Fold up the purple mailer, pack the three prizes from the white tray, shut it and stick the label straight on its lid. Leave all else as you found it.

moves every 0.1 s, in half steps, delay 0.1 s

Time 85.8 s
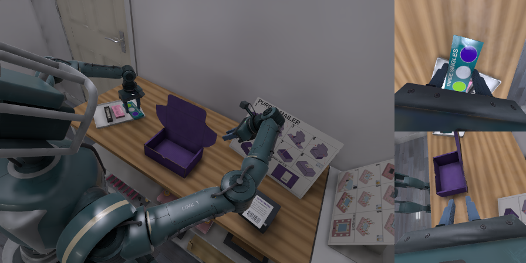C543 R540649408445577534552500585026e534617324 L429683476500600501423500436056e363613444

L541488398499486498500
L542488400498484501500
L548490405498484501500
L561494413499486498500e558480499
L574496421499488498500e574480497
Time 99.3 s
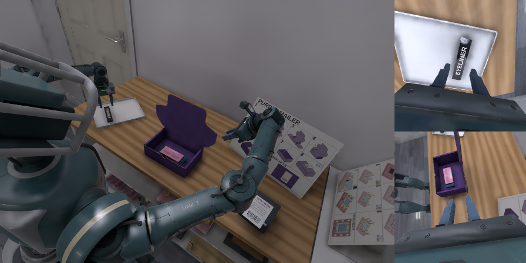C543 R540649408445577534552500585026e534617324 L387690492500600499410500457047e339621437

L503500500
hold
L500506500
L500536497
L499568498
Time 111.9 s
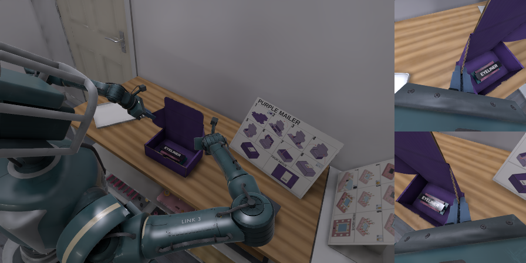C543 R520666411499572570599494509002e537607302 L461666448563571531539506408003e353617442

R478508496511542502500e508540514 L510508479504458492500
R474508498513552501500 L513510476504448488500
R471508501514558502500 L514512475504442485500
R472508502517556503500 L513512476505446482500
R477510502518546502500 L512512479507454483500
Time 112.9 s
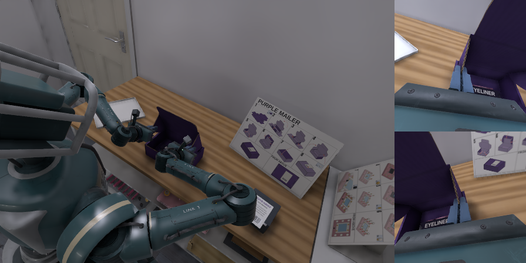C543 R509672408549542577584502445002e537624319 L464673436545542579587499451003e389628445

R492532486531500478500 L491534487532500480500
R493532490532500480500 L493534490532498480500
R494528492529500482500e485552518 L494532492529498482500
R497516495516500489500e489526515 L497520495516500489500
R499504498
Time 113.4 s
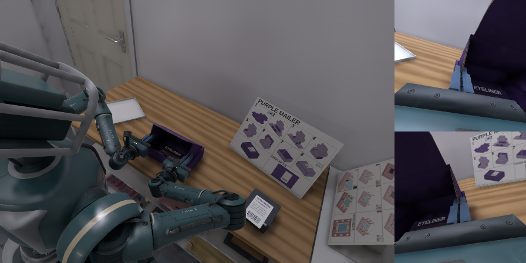C543 R507680405553509584584503446002e535640322 L462681433550509586587498450003e398640441

hold
hold
L500500500498500501513
hold
hold
hold
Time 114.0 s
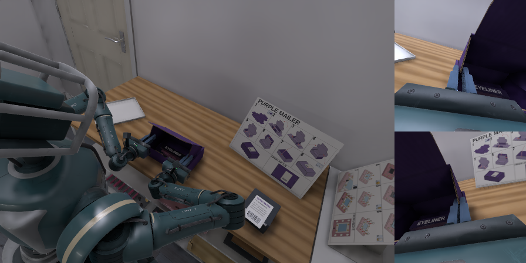C543 R507681405553509584584503447002e535641323 L462681433550509586587498450015e398641441

L494500495e486520500
L473498475e442578497
L449494472500500500534e400608489
L437494518500502503500e368562497
L443494565500508510500
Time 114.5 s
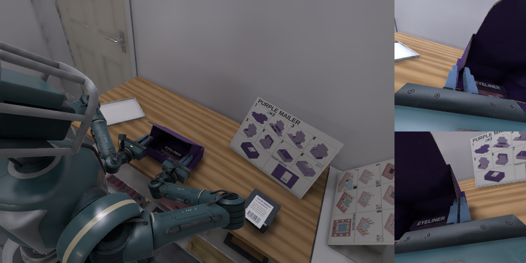C543 R507680405553509584585502447002e535640323 L457681429550510586587498450020e387655440

L469492581497522527500
L494488572491536543500
L507484556488540550500
L510478539487540551535
R500500500 L512474521487540551500
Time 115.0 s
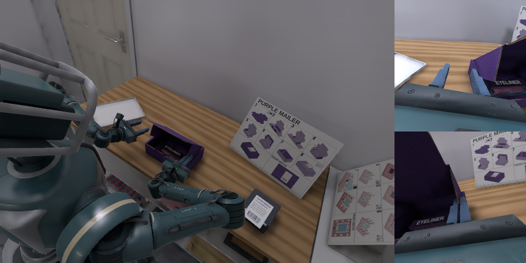C543 R507680405553509584584502446002e534640323 L450678447562530572571517432050e354638443

L512468504487542551500
L510466490488542550500e495424493
L509464484488540550500e510426498
L507464483487538551500e524432500
L506462481487540551500e539434500
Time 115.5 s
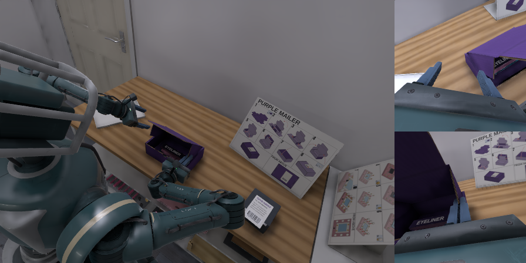C543 R507680405553509584584502446002e534641323 L453669448561567542528532409085e347618440

L503460481488540552500
L502460482488540552500
L502460482487542551500
L503458481487542551500
L511456478488540550500
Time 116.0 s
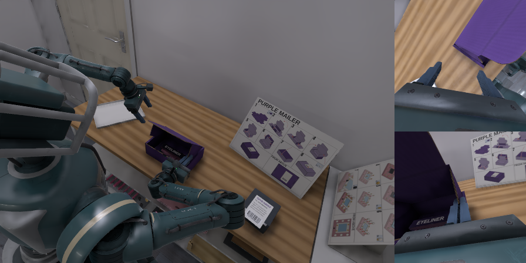C543 R507680405553509584584502446002e534641323 L454658444533593514479522405085e361602441

L524458471490536546500
L546468461491526533500
L567478453494514519500e603478477
L581488448499506508500e599482470
L584500449e589492470
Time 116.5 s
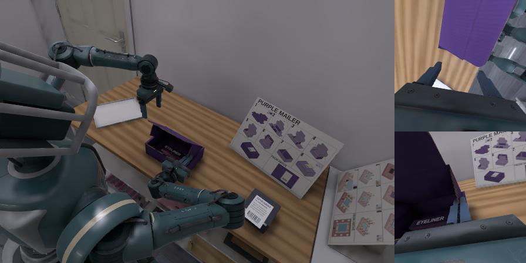C543 R507680405553509584584502446002e534641323 L464648435501600500449500414085e389594437

L562528464
L535556480
L514572495
L503578498
L501582502e501528512
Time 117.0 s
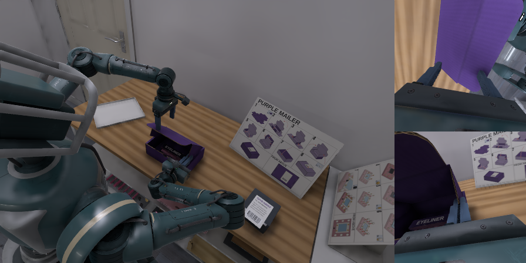C543 R507681405554509584584502446002e534641323 L478658426499600499448499415085e404599434

L502578506503500498469e504526509
L501552504e502518506
L498526501502500499500
hold
hold
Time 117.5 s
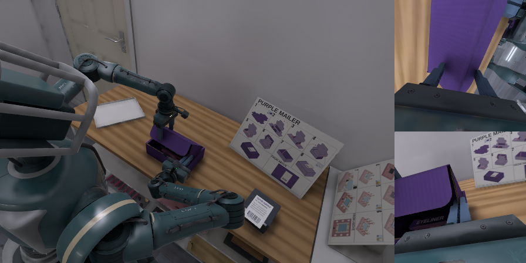C543 R507681405554509584584502446002e534641323 L478671426500600500448499415066e405603435

L498504501
hold
hold
R500498500502500499513
hold
hold
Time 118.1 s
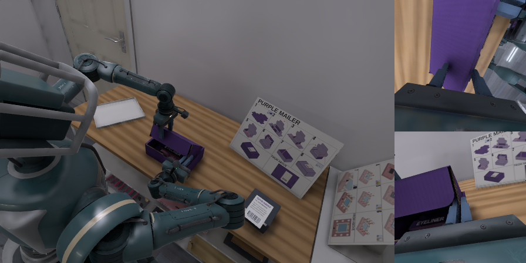C543 R507680405553509584584502446010e534641323 L478671426500600500448500415055e405603435

hold
R488500479
R464496445500502500500e502538474
R473492423e508550441
R517486423500504500500e521518412
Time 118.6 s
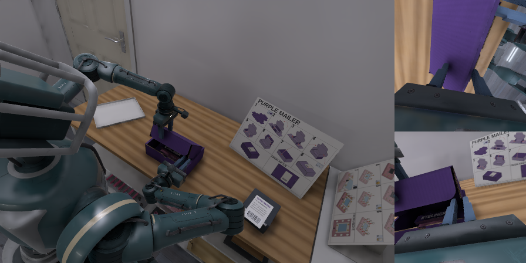C543 R502680397554509584584502446015e535644321 L478671426500600500448500415055e405603435

R553486429498500494515e526486387
R569490432492496486500e520472361
R573496430485490471500e504472338 L497506500503500498490
R567502424480486458500e483476329 L496512498510502493500
R563506419476484451500e465466334 L494518495515504490500
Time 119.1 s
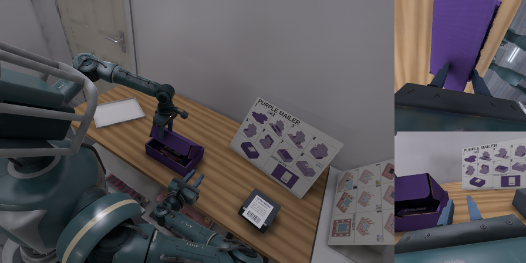C543 R517677378552507585585485450030e539642288 L478671426502600503448503415048e405602435

R562506418474484450500e448460349 L491522491516502489500
R547506435480488461500 L493520493513500491500
R523504470
R505502497498498497500
R501500502500500500500
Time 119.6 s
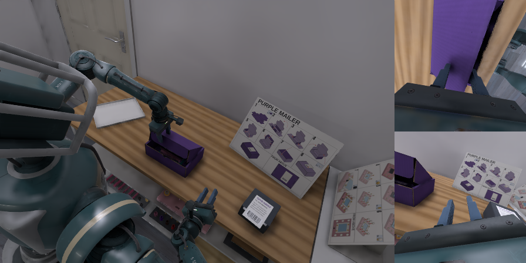C543 R528678363545505589579451463030e529635255 L477675424509599514448516416046e402600436

R501500502
hold
hold
L500500500500500500500
hold
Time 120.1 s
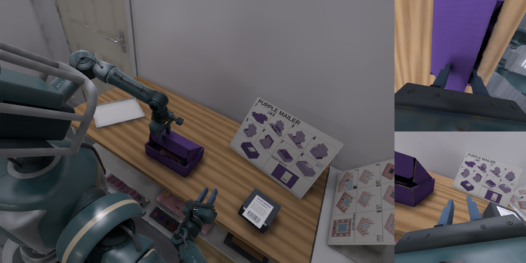C543 R529678363545505589579451463030e529635255 L477675424509599513448516416046e402600436

hold
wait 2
R525502466490492478500 L496512498507500495500
R552504432479486456500 L493524493514500492500
R562508415474484450500 L491528491518498490500
R561510416473484451500 L493528493519498489500
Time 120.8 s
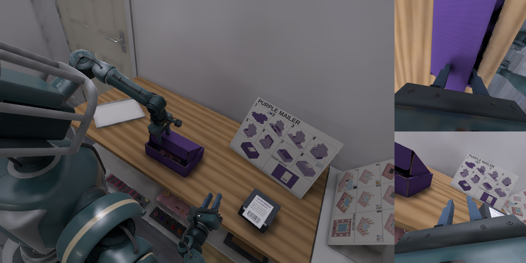C543 R534679356541505591572437471030e523631247 L477676424513597519448523418046e402600435

R561510416472484449500 L493526497518500490500
R561510416473484448500 L494524499516500491500
R560510419473482448500e470476477 L496522498514500492500
R562512425474482450500e481484487 L496518498510500493516
R566522451479486459500 L494516495505500497500
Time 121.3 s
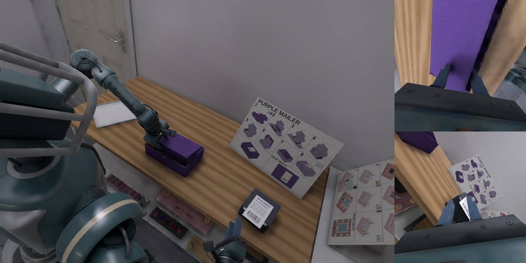C543 R551681333530511595535406500030e510622234 L476682422522591535452541423046e404598434

R563532482484490470500 L490514490500500500527
R540522499492494481500 L491514487e507498495
L492518486
R500500500 L493524490500500500500
L495526493
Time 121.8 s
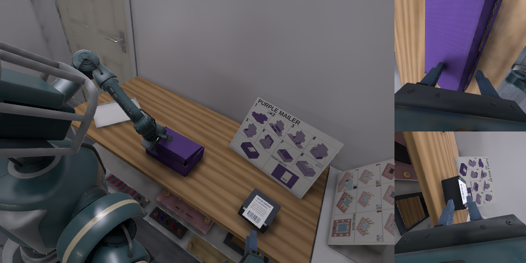C543 R563687327526515595511401513030e513623236 L474686420523590537453544424076e406599433

L497526495
L498524497
L498520497
L499516498
L499514498
